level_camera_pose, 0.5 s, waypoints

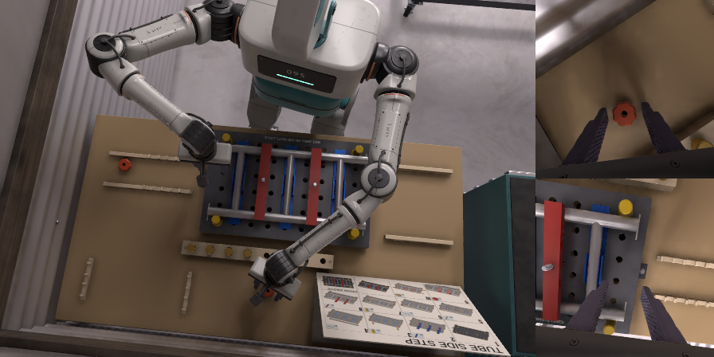R -161 1160 319, 0 100 0, -99 0 10, 55. L -7 1265 -18, -13 97 -23, -86 0 51, 56. Base. Camera 2110, -1 97 24, 100 1 0
R460790330500600500401500510055 L498816246487597477414500551056 B500500500

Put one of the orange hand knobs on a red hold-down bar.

L498816245487597478414500551000
